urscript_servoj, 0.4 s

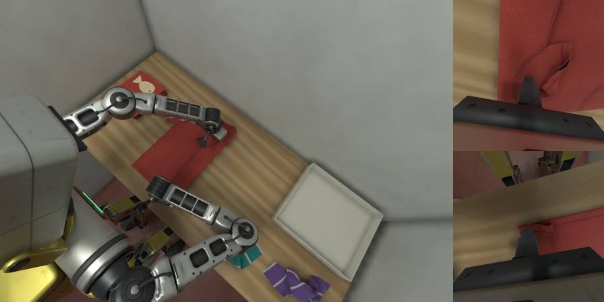R joints 65 28 -94 133 -116 93 -75, 238 -63 802, -1 0 -100, 0 100 0, 0. L joints 89 -5 -115 48 -79 67 -127, 555 -21 805, 11 0 -99, -1 100 0, 0. Torso joints 364. Base. Camera 258 -257 1653, 31 17 -94, 64 -76 8
servoj([1.1381, 0.4952, -1.6404, 2.3253, -2.0292, 1.6312, -1.3140]) # right
rq_move(255) # right
servoj([1.5448, -0.0849, -2.0017, 0.8431, -1.3861, 1.1711, -2.2139]) # left
rq_move(255) # left
set_torso([0.364])
set_base([0.000, 0.000, 0.0000])

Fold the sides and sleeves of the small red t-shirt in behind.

servoj([1.1348, 0.4586, -1.6403, 2.3032, -2.0298, 1.6365, -1.3012]) # right
servoj([1.5417, -0.0541, -1.9924, 0.8475, -1.3708, 1.1858, -2.2478]) # left
set_base([0.000, 0.000, 0.0002])
